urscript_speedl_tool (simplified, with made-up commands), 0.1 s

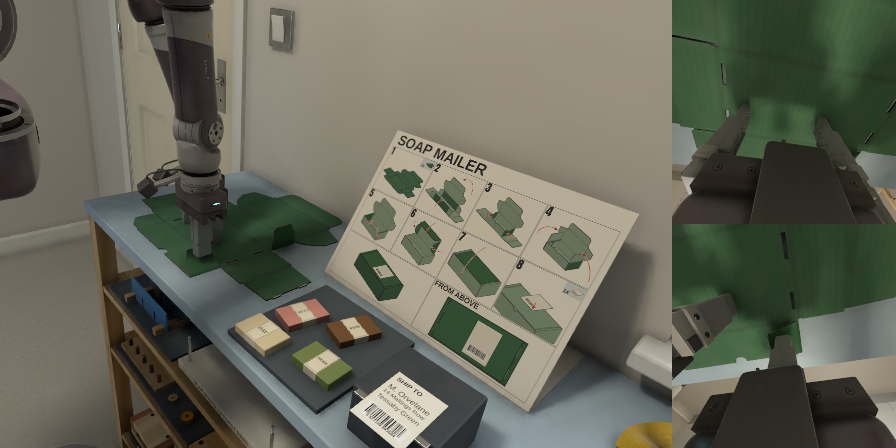R -199 442 760, 1 100 1, 69 0 -72, 0. L -233 465 886, 0 100 0, 68 0 -73, 93. Base. Camera 479, 5 43 90, 99 -11 0

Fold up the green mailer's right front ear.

right: speedl(in_tool([0.022, -0.005, -0.097, 0.00, 0.00, 0.00]), a=5)
right: rq_move(255)
left: speedl(in_tool([0.012, -0.011, -0.148, -0.03, 0.02, -0.04]), a=5)
left: rq_move(0)
set_base([0.000, 0.000, 0.00])
